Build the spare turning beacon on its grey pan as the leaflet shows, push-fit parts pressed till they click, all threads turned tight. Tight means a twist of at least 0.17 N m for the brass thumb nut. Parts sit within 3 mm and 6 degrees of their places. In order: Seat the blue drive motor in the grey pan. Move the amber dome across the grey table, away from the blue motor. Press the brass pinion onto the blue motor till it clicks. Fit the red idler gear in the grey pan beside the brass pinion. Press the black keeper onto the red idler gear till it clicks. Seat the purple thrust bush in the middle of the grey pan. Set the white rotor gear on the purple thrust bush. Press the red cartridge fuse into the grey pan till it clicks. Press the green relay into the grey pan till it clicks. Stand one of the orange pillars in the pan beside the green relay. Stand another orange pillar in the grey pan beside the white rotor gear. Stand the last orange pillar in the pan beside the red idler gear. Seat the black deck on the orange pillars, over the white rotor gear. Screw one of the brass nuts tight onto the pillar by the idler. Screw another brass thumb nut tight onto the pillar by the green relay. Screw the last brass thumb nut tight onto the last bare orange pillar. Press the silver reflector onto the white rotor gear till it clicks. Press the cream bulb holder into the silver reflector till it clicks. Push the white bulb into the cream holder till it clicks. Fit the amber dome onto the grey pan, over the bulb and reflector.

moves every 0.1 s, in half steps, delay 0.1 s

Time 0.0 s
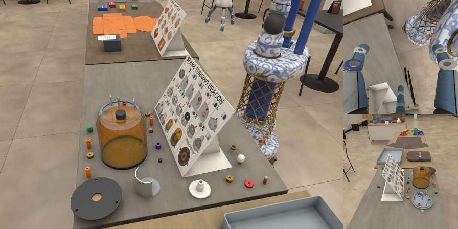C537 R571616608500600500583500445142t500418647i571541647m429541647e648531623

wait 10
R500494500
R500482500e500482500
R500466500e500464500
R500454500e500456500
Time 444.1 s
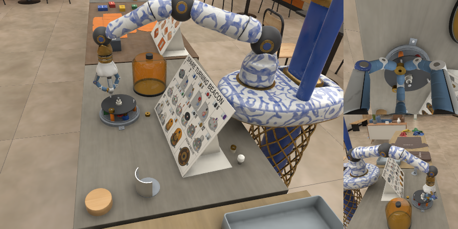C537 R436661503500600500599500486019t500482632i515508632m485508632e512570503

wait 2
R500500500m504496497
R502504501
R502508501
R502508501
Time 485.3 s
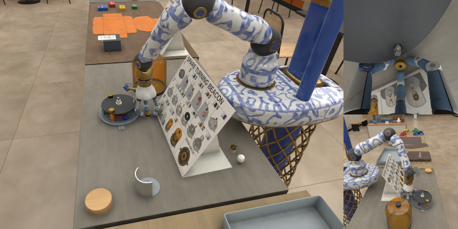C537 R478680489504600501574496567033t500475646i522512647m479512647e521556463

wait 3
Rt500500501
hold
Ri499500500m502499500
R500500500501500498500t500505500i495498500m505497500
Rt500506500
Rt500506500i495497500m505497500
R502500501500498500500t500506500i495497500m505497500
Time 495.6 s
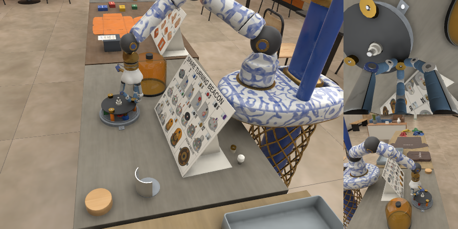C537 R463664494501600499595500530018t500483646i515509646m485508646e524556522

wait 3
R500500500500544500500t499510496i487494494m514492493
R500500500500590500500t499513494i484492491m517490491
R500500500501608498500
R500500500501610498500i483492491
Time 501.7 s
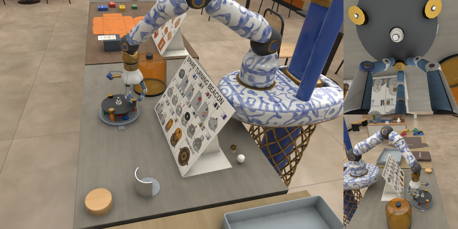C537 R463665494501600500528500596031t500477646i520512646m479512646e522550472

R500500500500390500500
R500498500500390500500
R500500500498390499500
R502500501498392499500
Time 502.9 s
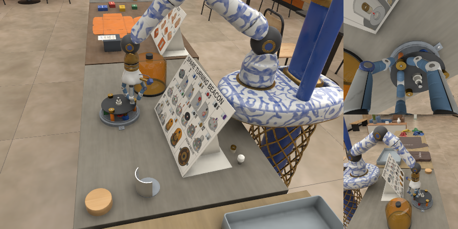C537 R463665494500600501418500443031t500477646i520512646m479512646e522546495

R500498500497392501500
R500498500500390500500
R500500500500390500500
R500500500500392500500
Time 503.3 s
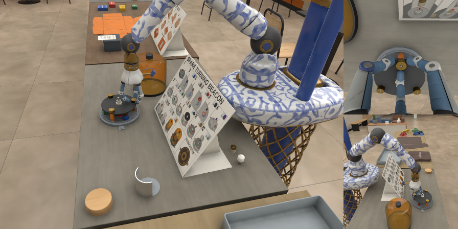C537 R463665494499600500486500401031t500477646i520512646m479512646e523547503

R500500500499392502500
R502500501497392501500
R502498501498392499500
R500498500499390502500
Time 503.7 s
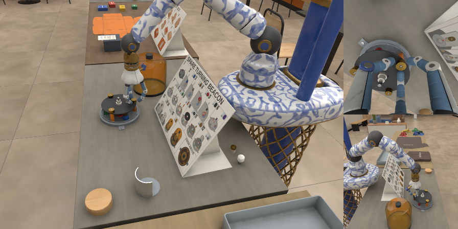C537 R463665494500600499562499422031t500477646i520512646m479512646e523550511

R501500498499390502500
R500500500499390502500
R500500500500392500500
R500500500500398500500
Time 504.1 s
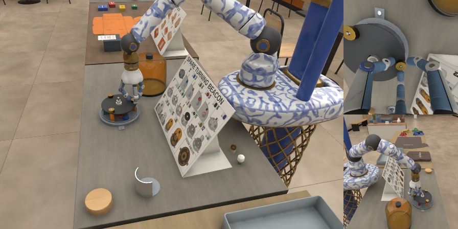C537 R463665494500600500600500492031t500477646i520512646m479512646e523553518

R500500500498436499500
R500500500500478500500
hold
hold
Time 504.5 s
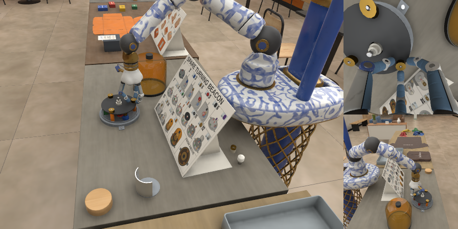C537 R463665494501600500595499531031t500477646i520512646m479512646e523556522

Rt500502500i498498500m502499500
Rt500504500i496497500m504498500
hold
R500500500498502499500t500504500i496498500m504498500
Rt500504500i496498500m504498500
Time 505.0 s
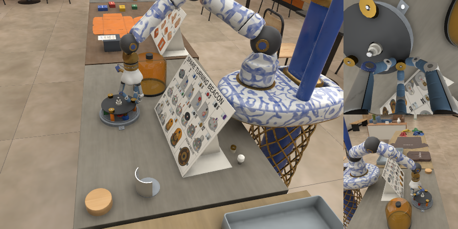C537 R463665494501600500595499530024t500480646i517510646m482510646e523556521

R500500500500502500500i496498500m504498500
Rt500499500i498499499m501499499
R500500500500508500500t500504498i492496496m507496496
R500500500500544500500t500510495i487492492m513492492
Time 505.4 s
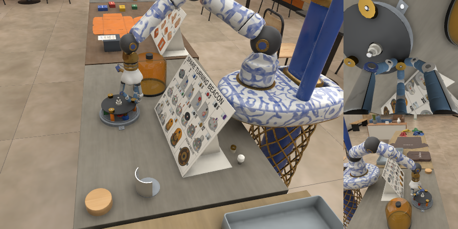C537 R463665494501600500596499529020t500482647i516509647m484509647e523556522

R500500500500582500500t500512494i484491490m516491491
R500498500502604501500i484492491
R500498500503608499500
R500498500501610498500m514490492
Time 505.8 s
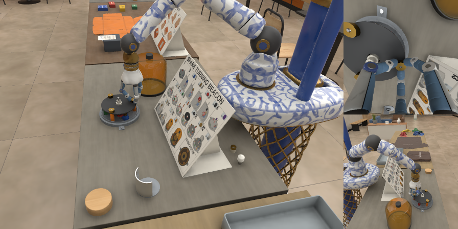C537 R463665494500600499598500478017t500484645i515507646m485509646e523553517

R500498500500610500500i484493492
R500498500500610500500
R498498499501610498500
R497498501501610498500
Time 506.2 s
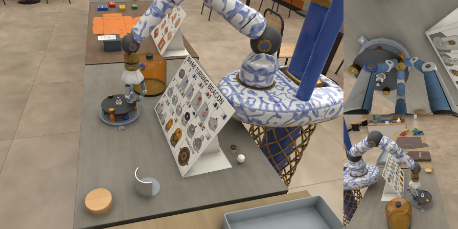C537 R463665494499600499550499414017t500484645i515507646m485509646e523550510

R497498501503610499500
R497498501503610499500i483494491
R497498501502608501500
R497498501500608500500
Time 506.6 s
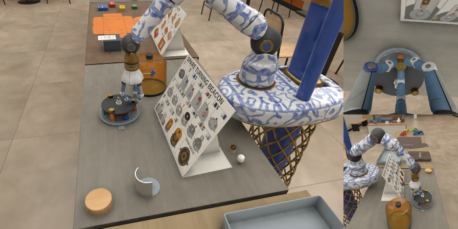C537 R463665494500600500471500404017t500484645i515507646m486509646e523547502

R497498501500610500500
R497500503501610498500
R499500504503610499500
R499498504503608499500
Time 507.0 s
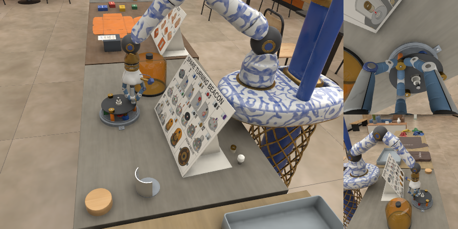C537 R463665494499600500410499456017t500483645i515507646m486509645e522546494

R499498504500610500500
R499500504500610500500
R499500504503610499500
R499498504503608499500i482495491m513491493
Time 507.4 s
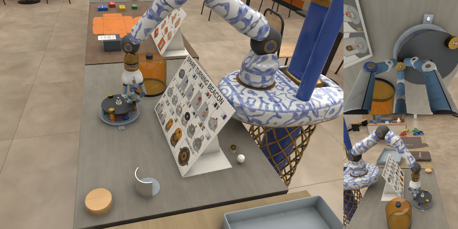C537 R463665494500600500406500535017t500483646i515507646m486508645e522547486

R500498504500610500500
R500500504500610500500
R500500504501610498500i484495492m514492492
R500500504503610499500
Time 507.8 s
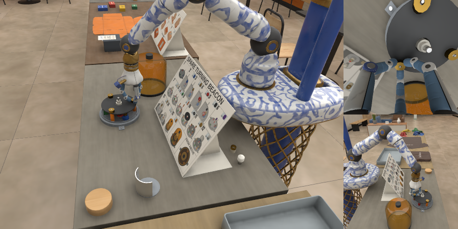C537 R463665494500600500462500592017t500483646i514507646m485507646e522548479

R500498504503608499500
R501498503502610501500
R501500503500610500500
R501500503500610500500i487494493m517492491
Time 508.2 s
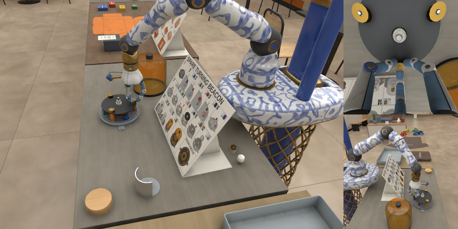C537 R463665494500600500551500586017t500483645i513508645m483507646e521552470

R501498503501610498500
R501498503501608498500
R499500502502610501500
R499500502502610501500
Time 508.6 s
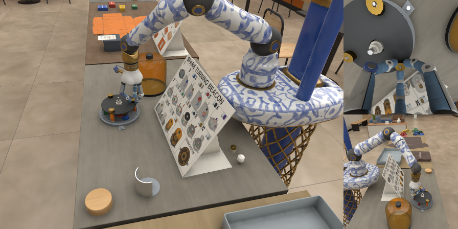C537 R463665494501600499595500532017t500484645i513508646m483508646e521554465

R499498502501602498500
R499498502501564498500
Rt500509496i486492492
hold
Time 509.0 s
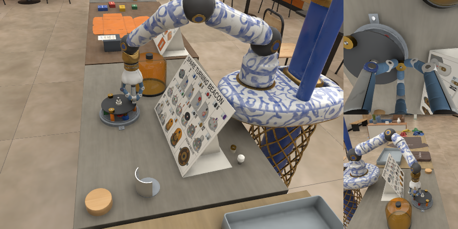C537 R463665494500600499594499465017t500485645i514509646m484509646e522558460

hold
R500500500500500500500
hold
hold
hold
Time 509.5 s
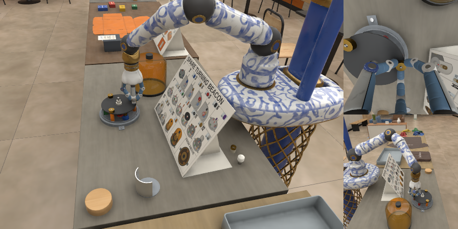C537 R463665494500600499593499463017t500485645i514509646m484509646e522558460

R499498502t500506498i491495496m511494495
R499498502500496500500t500501499i498499499m502499499
Rt500499500i501500500m499500500
R499500502t500498500i501500500m499500500
R499500502500498500500t500498500i501500500m499500500
R499500502500490500500t500497500i502501499m498500499
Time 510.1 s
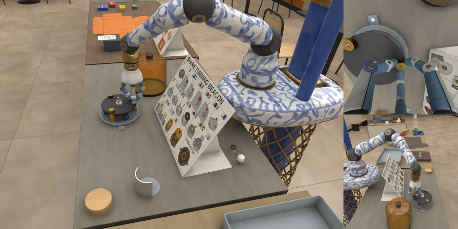C537 R463665494500600499593500464021t500483646i516510647m482511647e522557460

R502500501500454500500t500497500i503502499m497501499
R502500501500416500500m497501499
R502500501500396500500t500498500
R500500500500392500500t500498500i502501500m500500501
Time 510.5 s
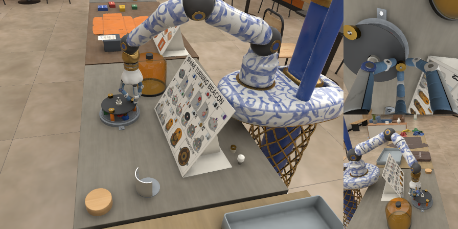C537 R463665494500600499600500496027t500480646i518511646m480512646e522556462

R501500498500392500500t500497501i502500501
R501500498500390500500
R500498500500390500500
R500498500498392499500
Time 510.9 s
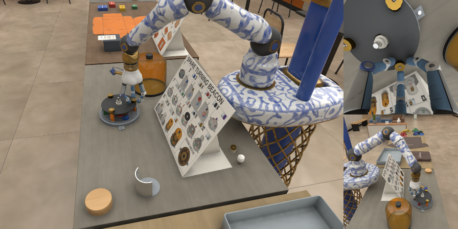C537 R463665494501600500571499570031t500477646i520512647m479512647e521552469

R500500500498392499500
R500500500497390501500
R502500501499390502500
R500500500500390500500
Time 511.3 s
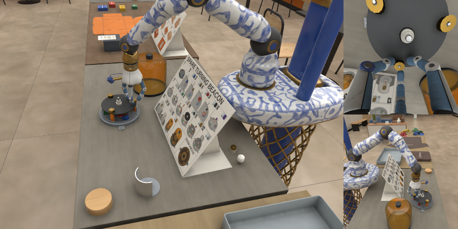C537 R463665494501600500498500600031t500477647i521512647m480512647e522549476

R501500498500392500500t500499500
R500500500498392499500
R502498501498392499500
R500498500500390500500
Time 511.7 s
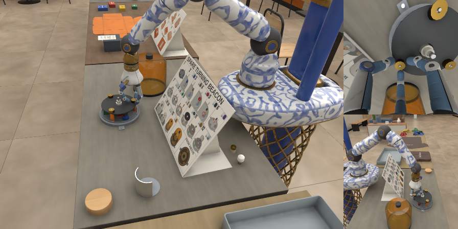C537 R463665494500600501425500566031t500476647i520512647m480512647e522547483

R500500500500390500500
R500500500498390499500
R500500500498392499500
R501500498499392502500
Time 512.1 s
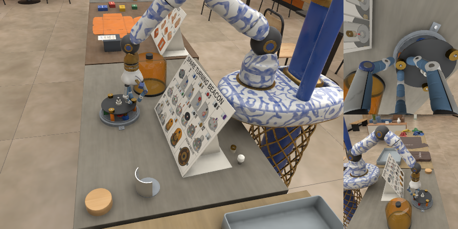C537 R463665494500600501400500490031t500476647i521512647m480512647e522546491

R501500498499392502500
R500498500498392499500
R500500500498392499500
R500500500499390502500
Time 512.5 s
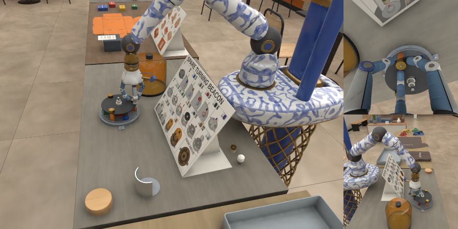C537 R463665494499600500439500421031t500476647i521512647m480512647e522547499

R502498501499390502500
R502498501500390500500
R500500500500392500500
R498500499499392502500
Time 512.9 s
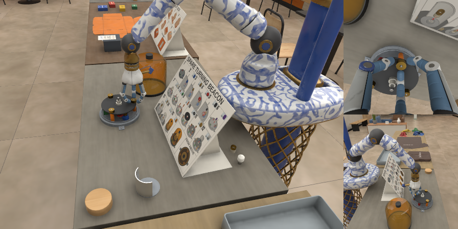C537 R463665494500600500517500401031t500476647i521512647m480512647e523548507

R500500500497390501500
R502500501498392499500
R500500500500392500500
R501500498499390502500
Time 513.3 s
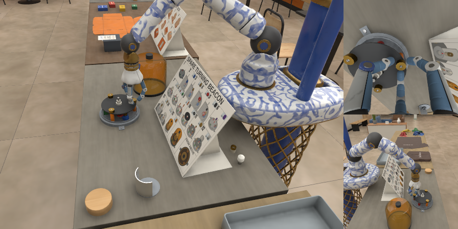C537 R463665494500600499583499444031t500476647i521512647m480512647e523552515

R500500500499390502500
R500500500499398502500
R500500500500436500500
R502500501500478500500
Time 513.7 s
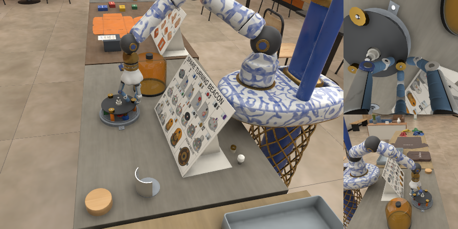C537 R463665494500600500598500521031t500476647i521512647m480512647e523556521

hold
hold
Rt500503500i497498500m503498500
Rt500505500i495497500m505497500
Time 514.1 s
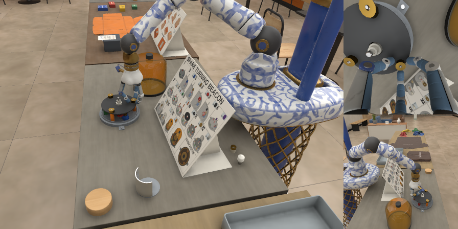C537 R463665494500600500595500530031t500476647i520512647m480512647e524556522

Rt500505500i495497500m505497500
R500498500500502500500t500505500i495497500m505497500
Rt500505500i495497499m501500499
Rt500505500i499500499m501500499
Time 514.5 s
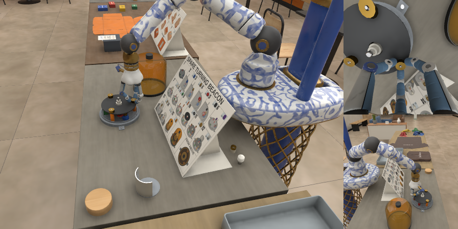C537 R463665494500600500596500529020t500482647i516509647m484509648e524556522

R500500500500502500500t500504498i493496496m508495496
R500500500500510500500t500511494i484491491m518489491
R500500500500544500500t500516490i477486485m525486485
R500500500500582500500t500517491m524486485
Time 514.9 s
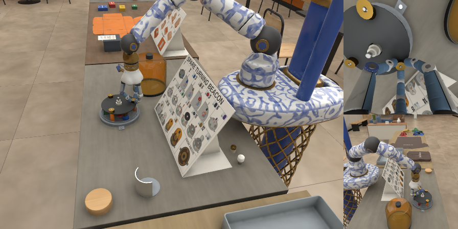C537 R463665494500600500597500522017t500484646i515508646m485509647e524556521

R500498500501602498500t500517490i476487484m524485484
R500498500501610498500t500518490i474487483m524483483
R500498500501610498500
R500498500500610500500
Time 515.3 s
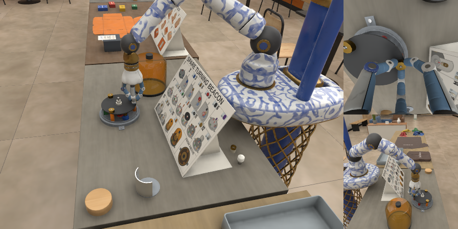C537 R463665494500600499586499449016t500484646i515507646m486509646e523552516

R497498501502610501500
R497498501503610499500
R497498501501610498500
R497498501500610500500
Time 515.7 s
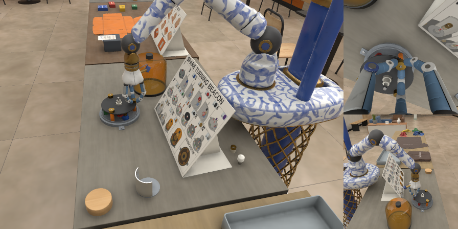C537 R463665494500600499521500402016t500484646i515508646m486509646e523549508

R497498501502610501500
R497498501503610499500i473488483m523483483
R499498502501612498500
R499498504500610500500
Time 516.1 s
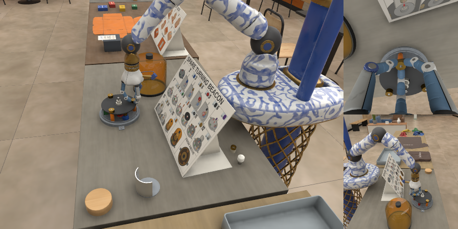C537 R463665494499600500443500418016t500484646i515508646m487509646e523547500

R499500504500610500500
R499500504501610498500
R499498504501610498500
R499498504503610499500
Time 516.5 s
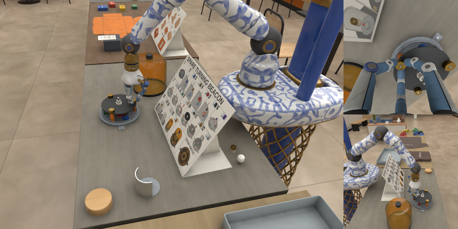C537 R463665494500600500401500486016t500484646i514508646m487509646e522546492

R499500504503610499500m522483484
R499500504500610500500
R501498503500610500500
R501498503503610499500t500520489i477487484
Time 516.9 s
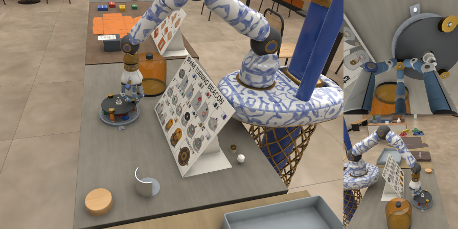C537 R463665494500600500423500563016t500482646i512508646m486507646e522547484

R501500503503610499500
R501498503500610500500
R501498503500610500500
R499498502501604498500t500521489i478486485
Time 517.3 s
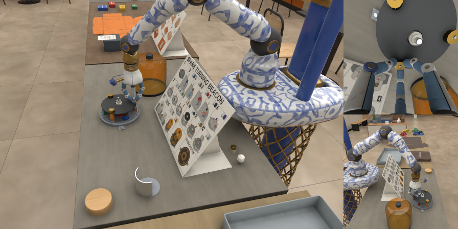C537 R463665494500600500494500600016t500482646i512508646m486507646e522549477

R499498502502578501500
R499498502502552501500
R497498501500538500500
R497498501500536500500i479485485
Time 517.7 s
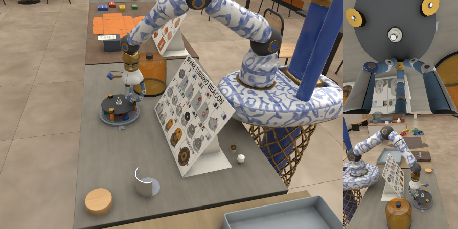C537 R463665494501600500546500589016t500483646i512508646m486508646e522551471

R497498501500536500500
R497498501500534500500
R497498501502534501500
R497498501502536501500
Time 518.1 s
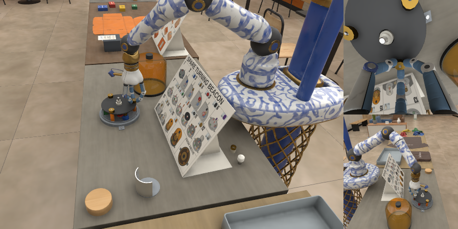C537 R463665494501600499567500574016t500483646i513507646m486508646e521552469

R497498503500536500500t500521488m522482484
R497500503500534500500
R497498503500526500500
R497498503500516500500t500520489m521480484
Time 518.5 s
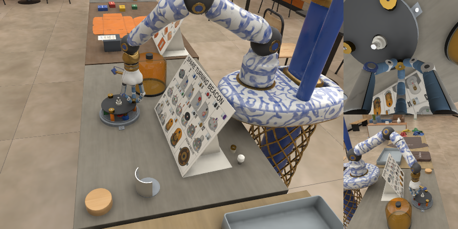C537 R464665494501600499584500554016t500483646i513507646m487509646e522553467

R497498503500512500500
R497498503502512501500
R497498503502512501500m520479484
R497498503500512500500
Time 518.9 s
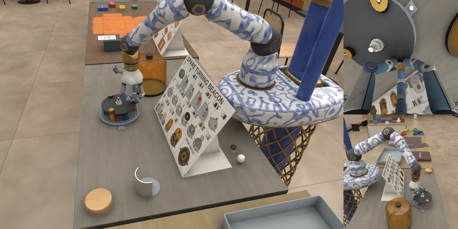C537 R464665494501600500589499546016t500483646i513507646m487510647e522553466

R497500503500512500500
R497498503500512500500i477488485m520478483
R497498503500512500500
R497500503500512500500
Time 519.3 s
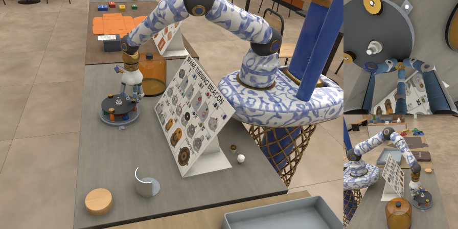C537 R464665494501600499593499538016t500483646i513507646m487510647e521554465

R497500503502512501500
R500500500500498500500m519477483
hold
hold
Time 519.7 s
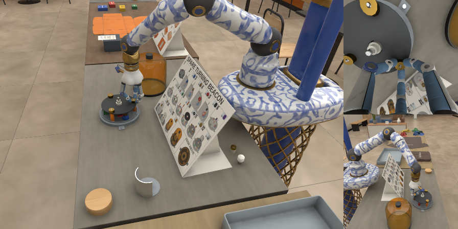C537 R464665494501600499594499535016t500483646i513507646m487509647e522554465

hold
Rt500521488i478489485m519477483
hold
R499500502500506500500
R499500502500512500500
R499500502500514500500
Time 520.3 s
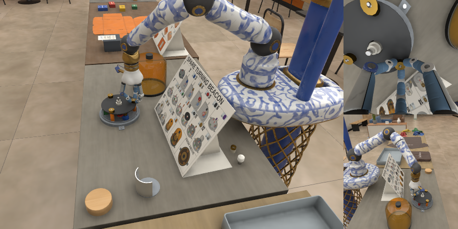C537 R464665494501600499594499534016t500483646i513507646m487509647e522554465

R499500502500514500500i478489486m518476483
R499500502500510500500
hold
hold
